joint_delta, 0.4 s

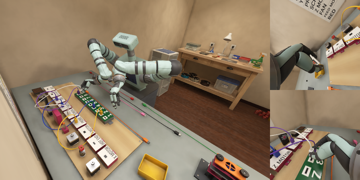R joints 148 26 -114 99 -132 119 -20, 582 -39 84, 72 -3 -70, -3 -100 1, 4, tips 13 27 104, 13 51 105, 6 37 53. L joints 157 81 -121 116 -149 109 -136, 584 330 179, 9 42 -90, -87 -40 -28, 18, tips 13 -18 104, 13 -60 106, 6 -37 62. Torso joints 87. Base. Camera 911 686 565, -68 -53 -51, -67 74 12

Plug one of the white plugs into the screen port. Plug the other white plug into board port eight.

R483527513527484470521496t501515495i502486495m500500500 Lt500501500i499500500m500500499 B500500500
